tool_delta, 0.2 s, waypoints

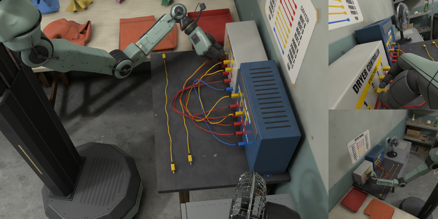R 179 1099 1114, 77 64 0, 0 0 -100, 0, tips 14 43 148, 21 69 150, 9 54 75, -13 52 67. Base. Camera 1222, -6 80 60, 100 7 0

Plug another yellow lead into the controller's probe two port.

R501498508500498500500t508524491i505475490m500499500r500500500 B500500500
